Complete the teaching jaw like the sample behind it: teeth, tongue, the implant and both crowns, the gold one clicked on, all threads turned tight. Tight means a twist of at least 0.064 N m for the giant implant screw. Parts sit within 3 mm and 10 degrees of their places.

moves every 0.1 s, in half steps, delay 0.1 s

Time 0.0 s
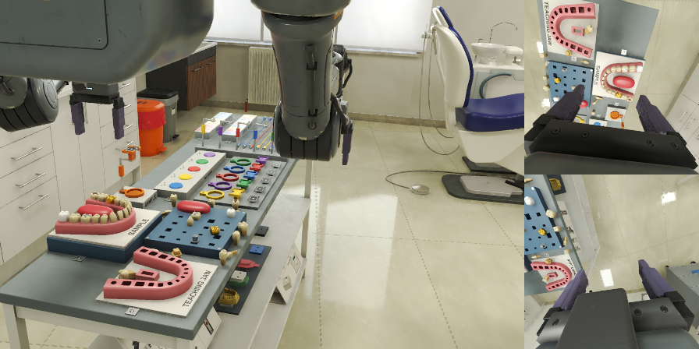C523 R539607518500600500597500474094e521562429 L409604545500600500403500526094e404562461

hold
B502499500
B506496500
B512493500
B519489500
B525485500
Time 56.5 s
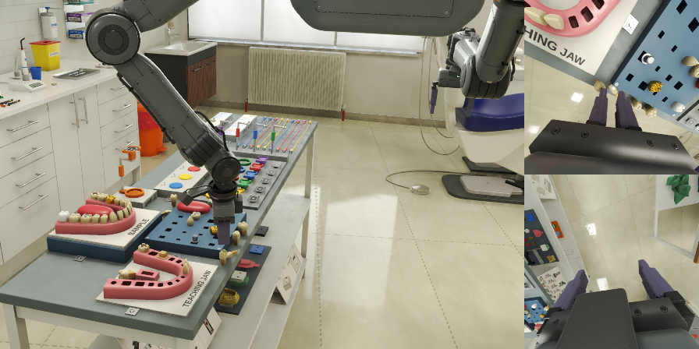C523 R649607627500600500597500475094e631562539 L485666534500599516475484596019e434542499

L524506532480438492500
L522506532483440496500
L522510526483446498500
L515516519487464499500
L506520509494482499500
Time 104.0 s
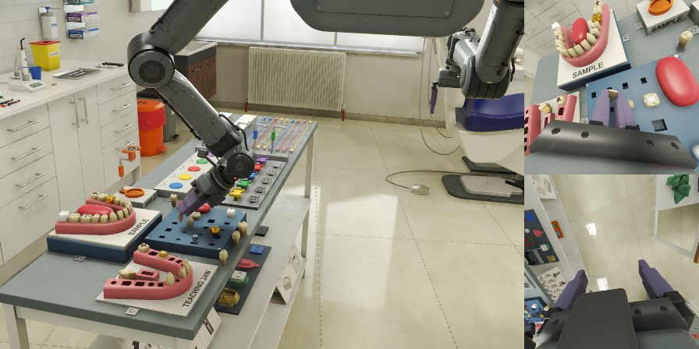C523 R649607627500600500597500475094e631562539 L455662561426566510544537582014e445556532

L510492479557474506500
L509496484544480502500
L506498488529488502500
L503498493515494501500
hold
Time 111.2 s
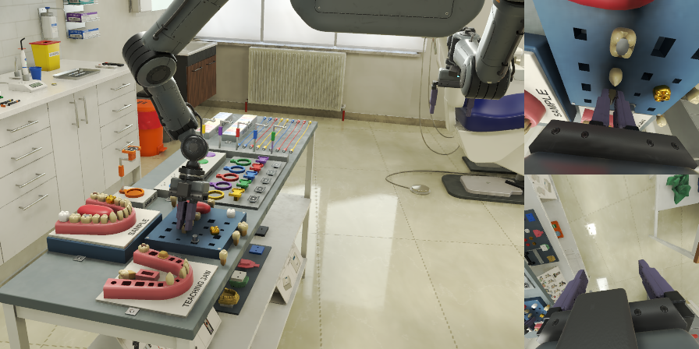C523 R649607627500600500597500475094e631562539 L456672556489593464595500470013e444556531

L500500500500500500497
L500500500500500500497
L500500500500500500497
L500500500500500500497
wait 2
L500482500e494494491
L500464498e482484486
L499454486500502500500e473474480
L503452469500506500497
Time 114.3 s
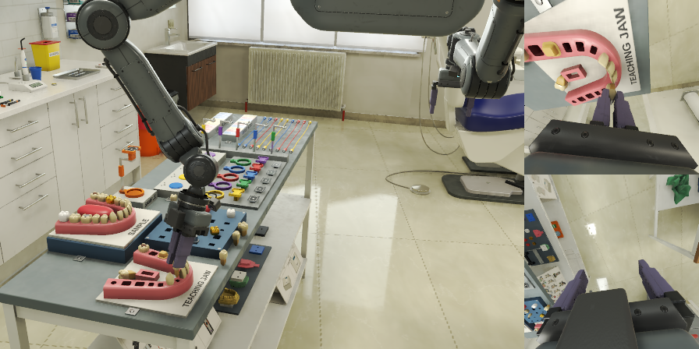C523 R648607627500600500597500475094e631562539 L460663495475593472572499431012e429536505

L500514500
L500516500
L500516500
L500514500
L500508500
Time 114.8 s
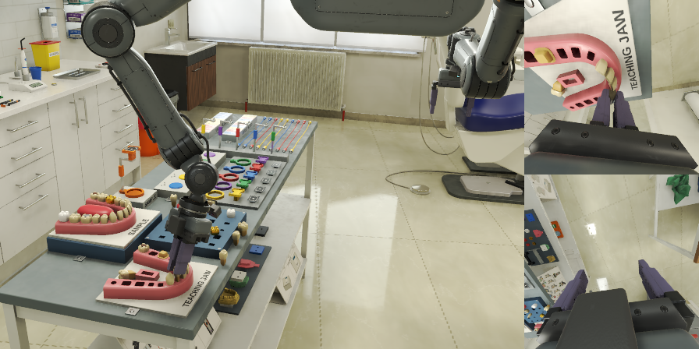C523 R649607627500600500597500475094e631562539 L460667495475593472572499431012e430538504

hold
hold
L498500500500500500506
hold
hold
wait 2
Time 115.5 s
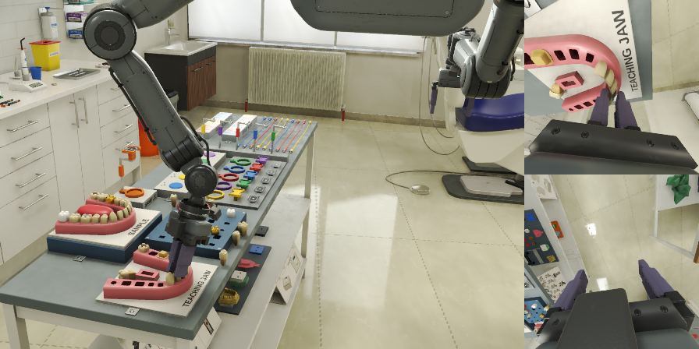C523 R649607627500600500597500475094e631562539 L459668495475593472572499431018e431539504

hold
hold
hold
L498482500500500498500
L493468504501504494520
L471474509504514483500
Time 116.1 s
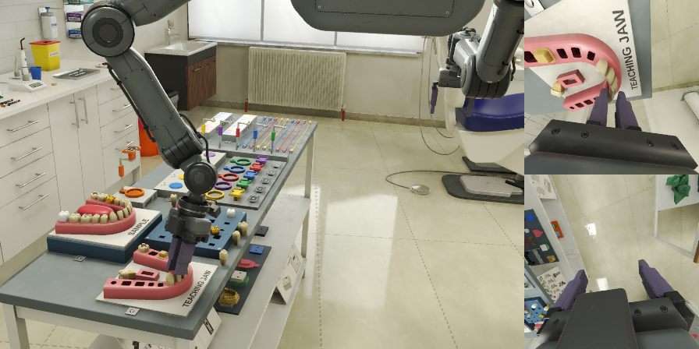C523 R649607627500600500597500475094e631562539 L459666495476593472572498431018e430537505

L450488513509524469500
L431498520515534460500
L419504524520542454500e476448555
L414506526524544453500e486466546
L414504528527544455500e495486524
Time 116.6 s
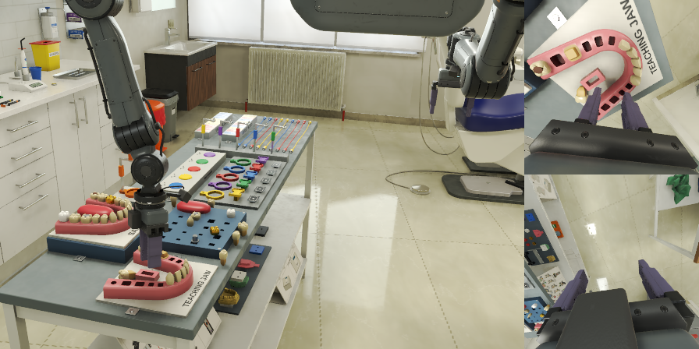C523 R649607627500600500597500475094e631562539 L440664501506599490542488410038e421521519

L425502523526538461500e501506504
L439502520525532468500
L458502512519524477500
L473500506511514485500
L489500505505506493500
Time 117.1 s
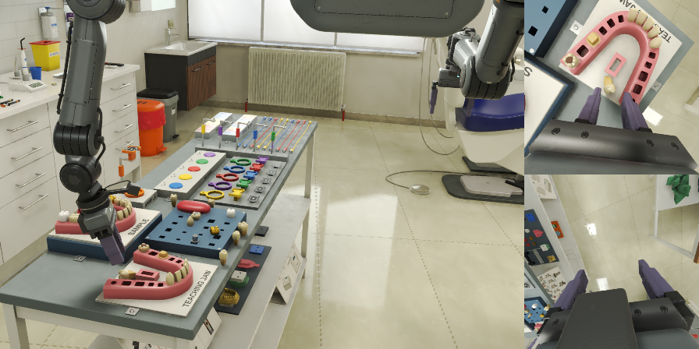C523 R648607627500600500597500475094e631562539 L425664505530595503515499401038e422524517

hold
hold
hold
hold
L502508500502490498496
L506516499503476495500
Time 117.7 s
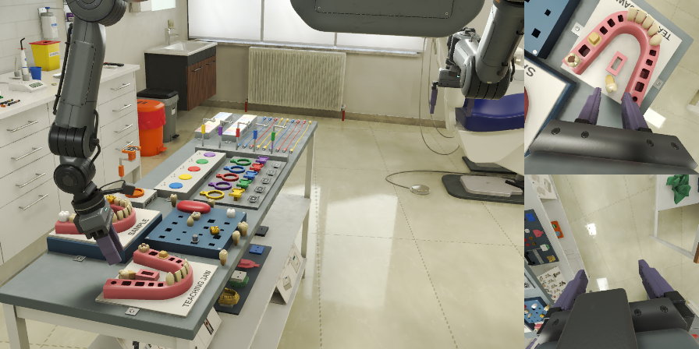C523 R648607627500600500597500475094e631562539 L425664505532595504513500401038e422525517

L512526497505462493500
L511532502506454490500
L511534502504456489500
L508534500502466489500
L504530501503480493500
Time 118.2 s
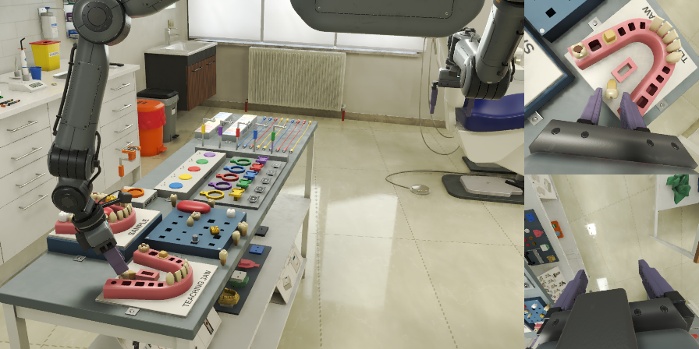C523 R649607627500600500597500475094e631562539 L427672505536591520548500412034e430537503

L502526500502492498496
L498514500
L498504502
hold
hold
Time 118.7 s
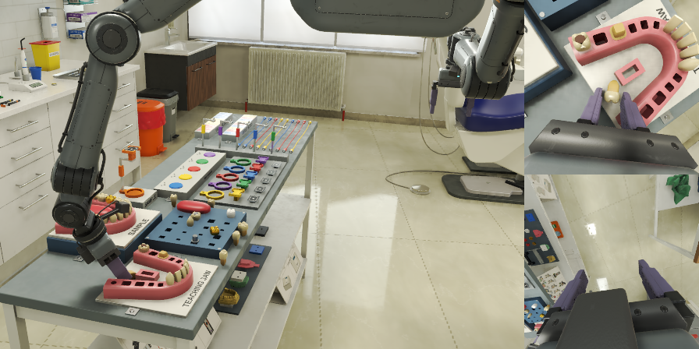C523 R648607627500600500597500475094e631562539 L427677506536590523554500416033e433542502

L500500500500500500496
L500500500
L500500500500500500496
hold
L500500500500500500496
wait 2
L500482500
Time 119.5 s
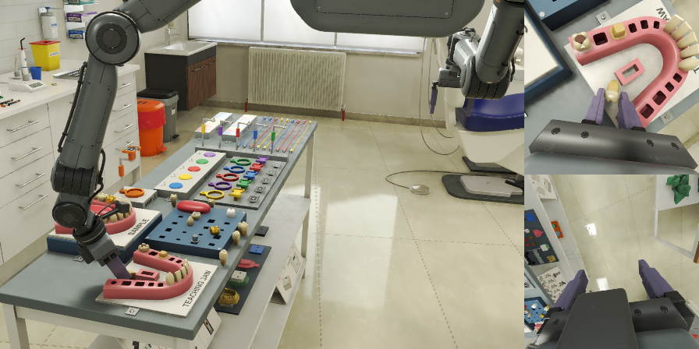C523 R649607627500600500597500475094e631562539 L427677506536590523554500416026e433542502

L502464502500502502500
L505452511502504508500
L516452527503506514500
L531468548504512528500e466444559
L544484568505518540500e476462567
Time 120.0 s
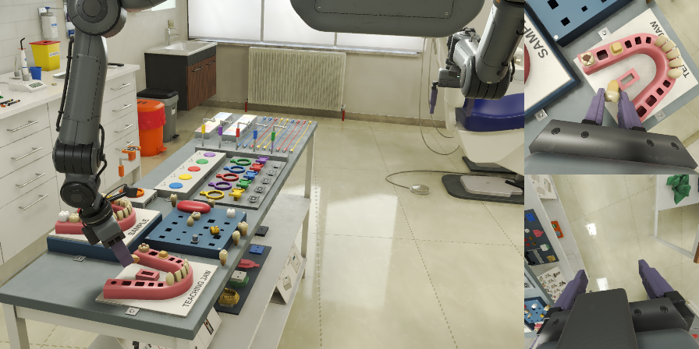C523 R648607627500600500597500475094e631562539 L431666511526594523548508413026e424527510

L553494580505520548500
L553496580503522551500
L544496566502518543500
L532496550499512531500
L526498541498510527500e508518527
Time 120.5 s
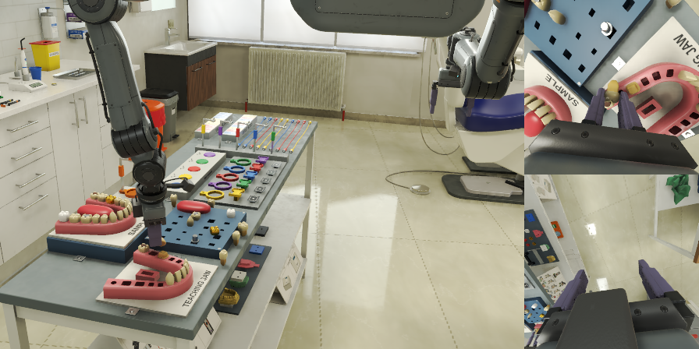C523 R649607627500600500597500475094e631562539 L444665530492597524525525407026e423526519

L526498543498512525500e512524551
L529498545498512527500e517526564
L526496543496510528500e520528561
L527496547496510530500e523530554
L530496551495512530500e527534547
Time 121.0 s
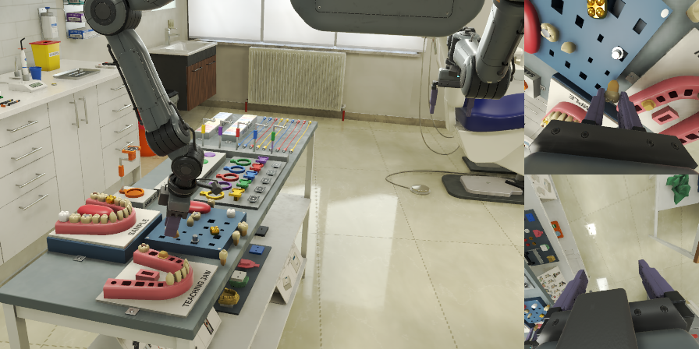C523 R648607627500600500597500475094e631562539 L451664542469592523508527404026e428533534

L543494562490516539500e540548548
L553492578489518550500e556568541
L559490587487518552500e570586519
L556488584487516550500e581596494
L548488575486514546500e587592484
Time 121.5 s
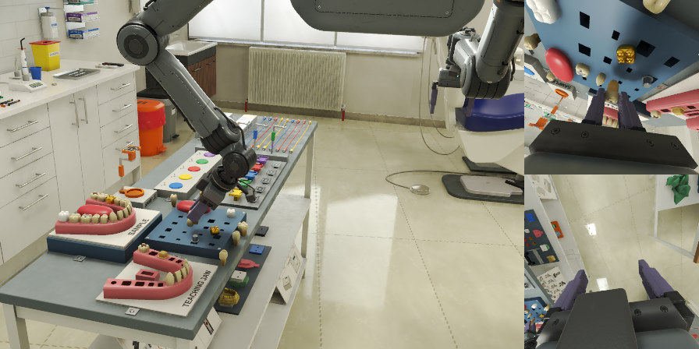C523 R649607627500600500597500475094e631562539 L463662561440577523485517403026e439547542

L543490564485510542500e592582491
L533492546487506532500e580560498
L523496530492504520500e558536503
L509498514496502511500
hold
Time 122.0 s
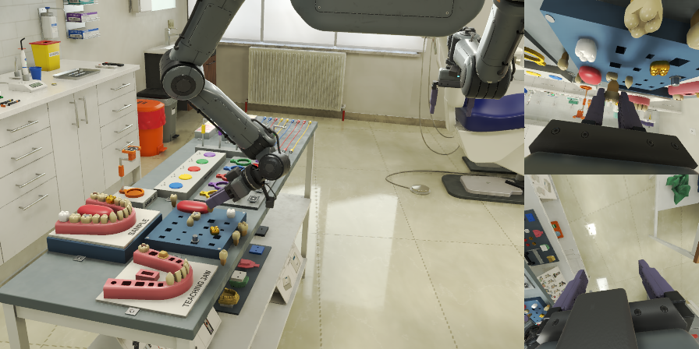C523 R649607627500600500597500475094e631562539 L473660574421558521474500403026e461566541

hold
hold
hold
L500514500502504498500
L500528500501508496500
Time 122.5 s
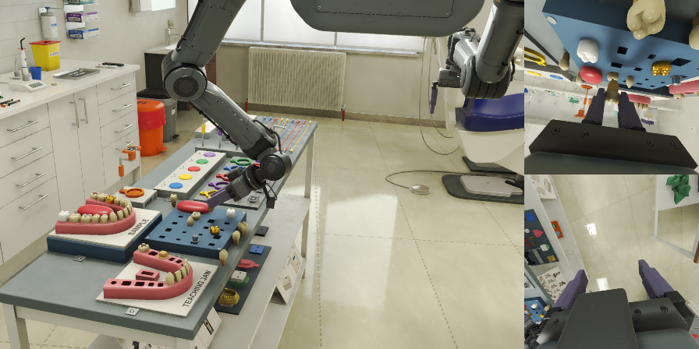C523 R648607627500600500597500475094e631562539 L473661574422558522473500404026e461566542

L500528500501506496500e519500530
L500524500502504498500
L500522500
L500518500
L500516500
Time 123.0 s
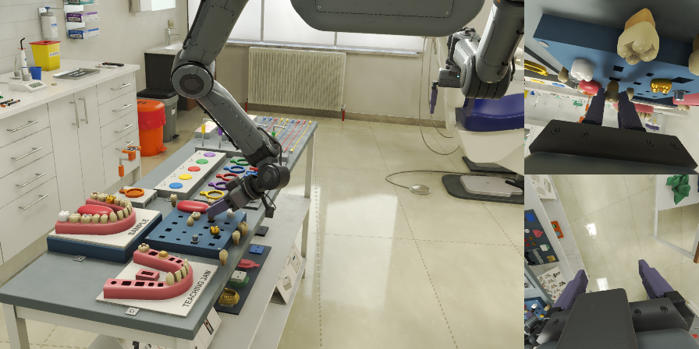C523 R649607627500600500597500475094e631562539 L472667574423559525470502405026e466566548

L500516500e518504514
L500516500e522504516
L502514500e519504512
L500510500
hold
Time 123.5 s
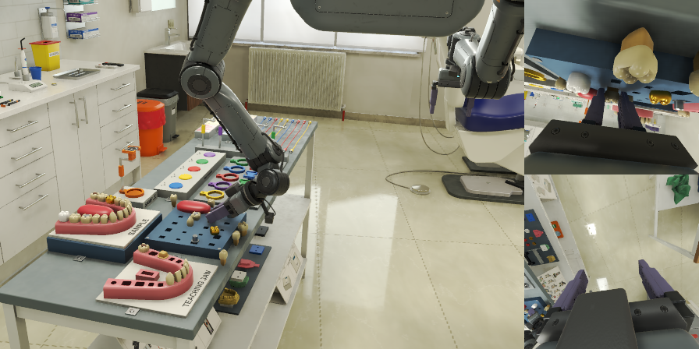C523 R649607627500600500597500475094e631562539 L472671574423559525470502405026e470567551

L500500500
hold
L500500500500500500510
L500500500500500500506
hold
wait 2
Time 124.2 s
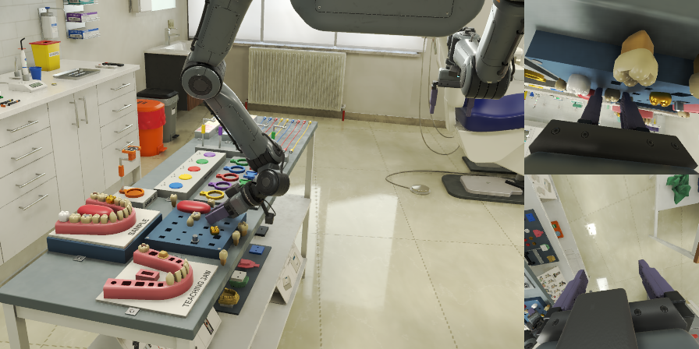C523 R649607627500600500597500475094e631562539 L472671574423559525470502405032e471567551

hold
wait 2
L500482498502500498500
L500468500505496493505
L496470501514484480500
L498480502523472466500
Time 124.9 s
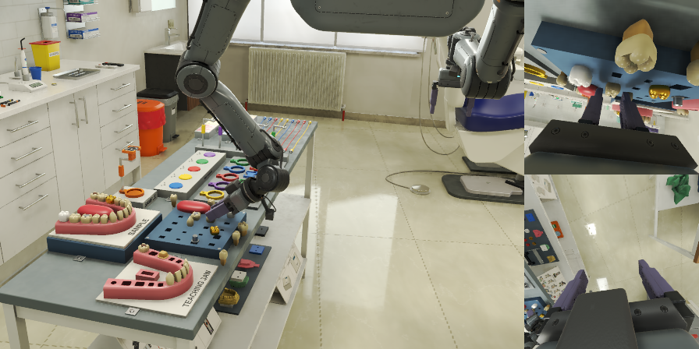C523 R648607627500600500597500475094e631562539 L473667574426562525473506404032e464564549

L498490500528464459500
L498498500525458457500
L500500500523456458500
L500500502521454458500
L500500500519452459500
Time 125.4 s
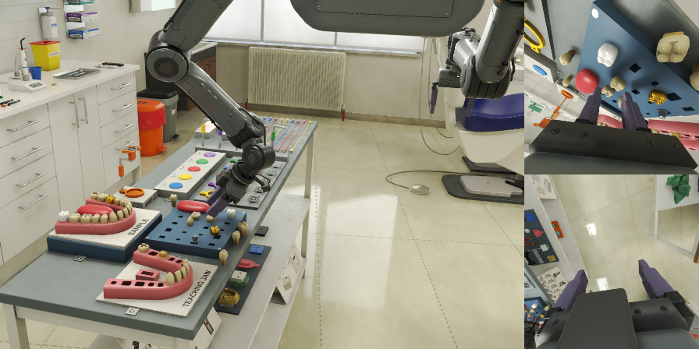C523 R649607627500600500597500475094e631562539 L472665574443580518512530405037e450555548

L500500500515450460500
L500498500512450460500
L500496500510448463500
L500496500508446463500
L502498500504446464500
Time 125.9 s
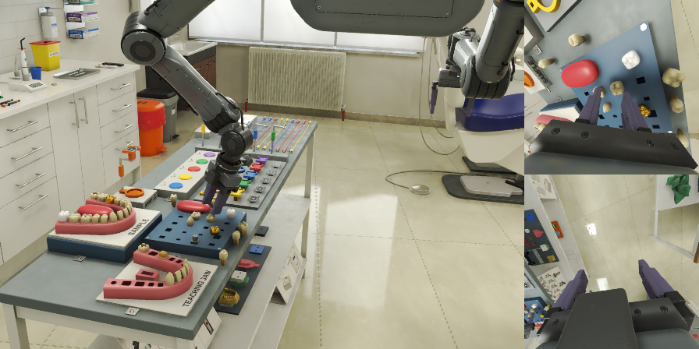C523 R648607627500600500597500475094e631562539 L472665574472596509569526433037e437544542

L502496500500446465500
L502496500497448468500
L500496500495460477500
L500498500496474484500
L500500500498486492500
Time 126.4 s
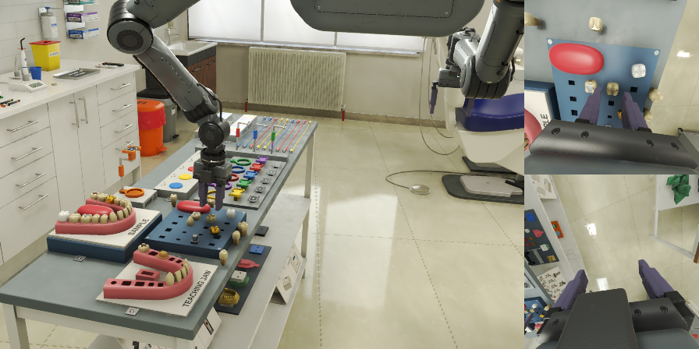C523 R648607627500600500597500475094e631562539 L473664574498600501595502470037e433539540

hold
hold
hold
hold
L500514500500502500500
L500528500500504500500
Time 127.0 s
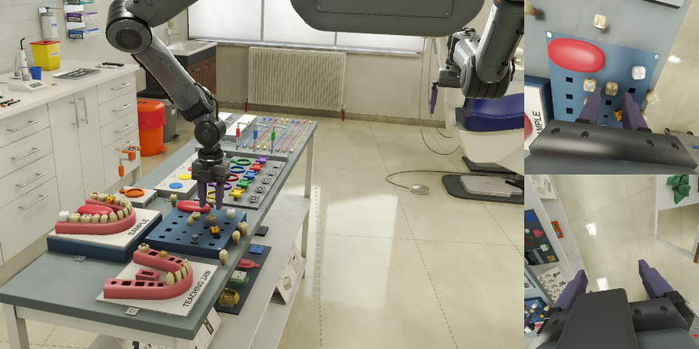C523 R648607627500600500597500475094e631562539 L473664574500600500597500474037e433540540

L502536500500504500500
L500536500
L500532500500502500500
L500524500
L500512500
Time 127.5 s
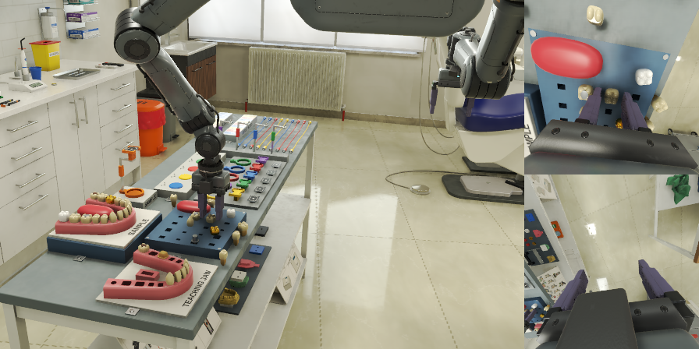C523 R649607627500600500597500475094e631562539 L473672574500600500596500472037e437545539

hold
L500500500
L500500500500500500496
hold
hold
hold
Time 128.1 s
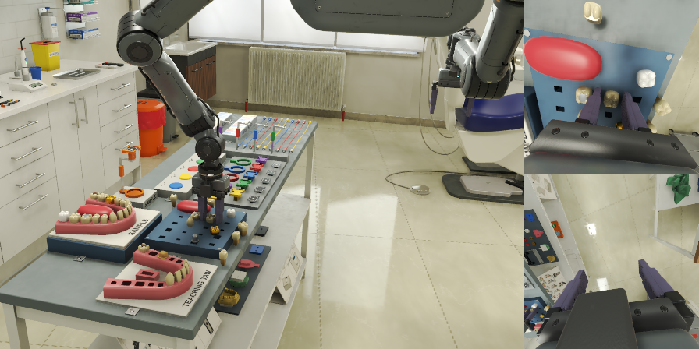C523 R649607627500600500597500475094e631562539 L473674574500600500596500471037e438546539

hold
L500500500500500500496
hold
L500500500500500500496
hold
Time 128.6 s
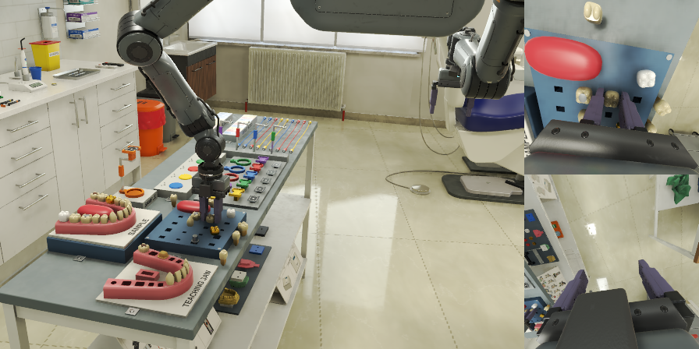C523 R649607627500600500597500475094e631562539 L473674574500600500596500471025e438546539

L500500500500500500496
hold
L500500500500500500496
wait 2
L500482500
L499462496500498500500
L489450488500490500500
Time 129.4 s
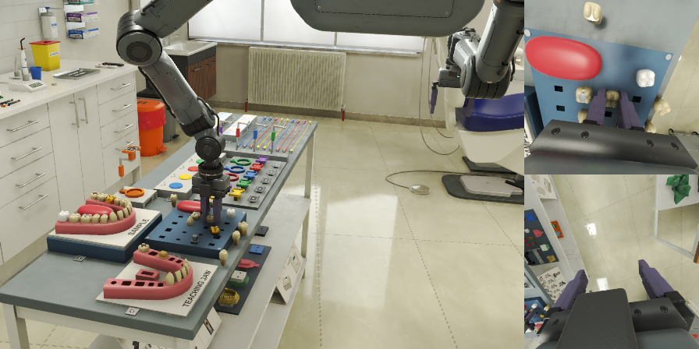C523 R649607627500600500597500475094e631562539 L473671574500600500596500472024e435543539

L484452473500478500500
L470468449500460500500
L457488430500444500500
L449498419500436498500e471460462
L446500418500434498500
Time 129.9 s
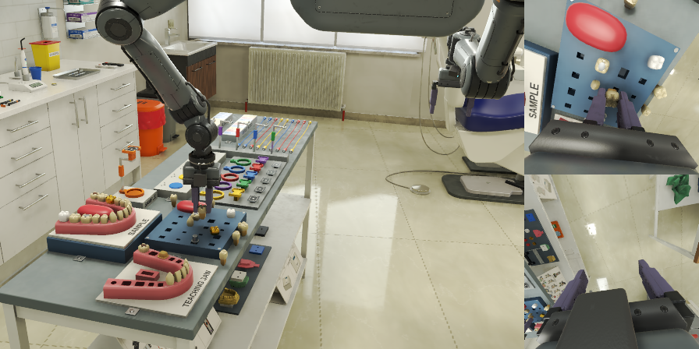C523 R649607627500600500597500475094e631562539 L466663564499600500600501500024e428533535

L446500414500432500500
L448500415500432502500
L448502413500432500500
L446502416500432500500
L450500423500438500500
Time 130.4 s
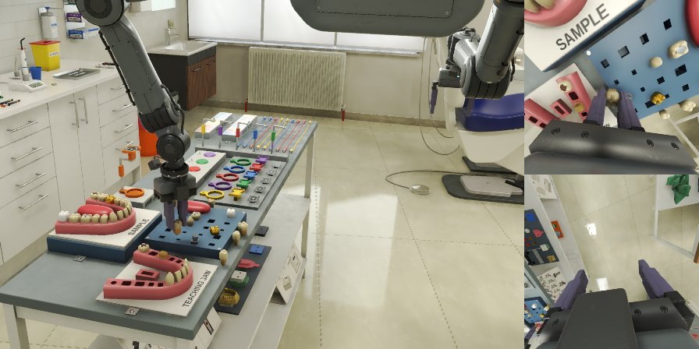C523 R649607627500600500597500475094e631562539 L450663538500600500576500565024e422522526

L459500436500448500500
L471500453500462502500
L481500471500476502500
L491500486500488500500
hold
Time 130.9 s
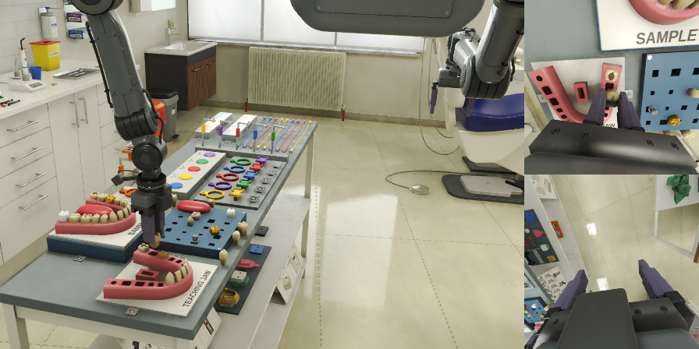C523 R649607627500600500597500475094e631562539 L441663525499600500546500589024e421520523

hold
hold
hold
L500510502
L502518502
L502520500
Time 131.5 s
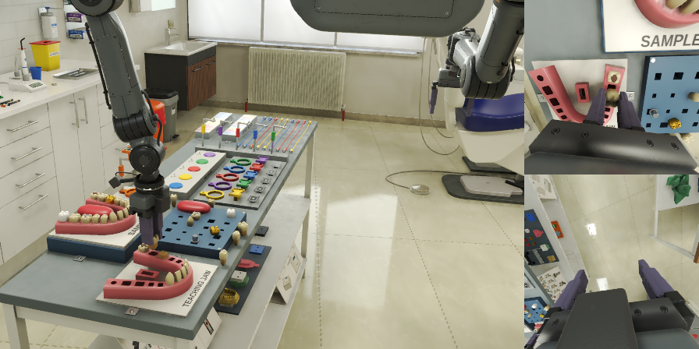C523 R649607627500600500597500475094e631562539 L441665525500600500546500589024e421522522

L500518500
L500518500
L500520500
L500520500
L502520500
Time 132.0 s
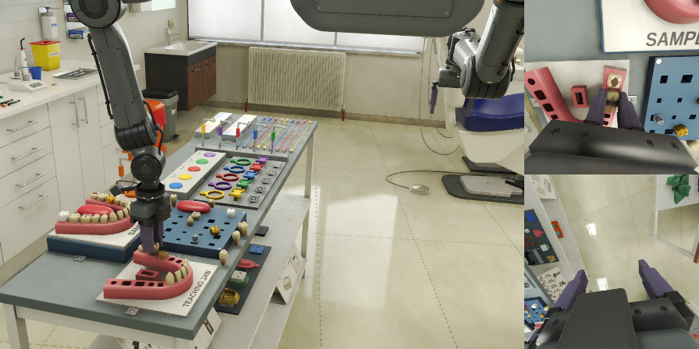C523 R648607627500600500597500475094e631562539 L441670525500600500546500589024e423527519

L502512500
hold
hold
L502502500500500500510
L502502500500500500506
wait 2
